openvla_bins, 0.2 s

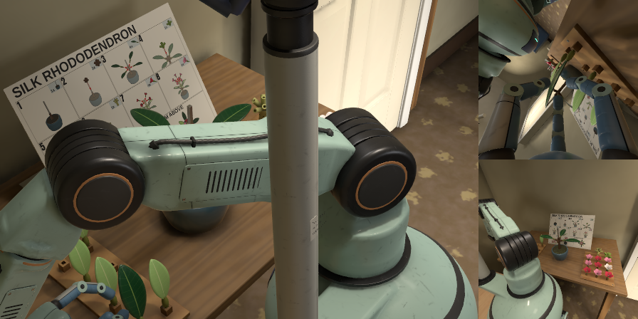R -202 237 1106, 67 -19 72, -74 -27 62, 30, tips 0 -23 147, 20 12 146, -20 11 147. Base. Camera 1016, 0 -75 -66

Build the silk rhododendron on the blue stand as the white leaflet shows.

138 126 138 128 129 129 53 128 128 128 128 128 128 128 128 128 128 128 128
